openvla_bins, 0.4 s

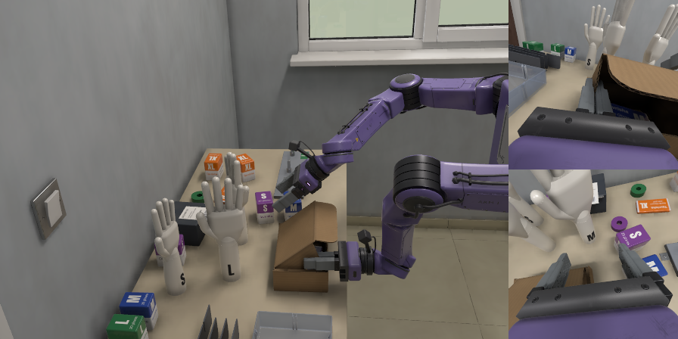R 72 76 1455, -70 57 42, 14 -47 87, 90. L 133 224 1279, -99 3 12, 9 -51 86, 6. Base. Camera 896, -6 -88 -47

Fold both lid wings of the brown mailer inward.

109 182 87 122 149 83 243 128 128 128 128 128 128 0 128 128 128
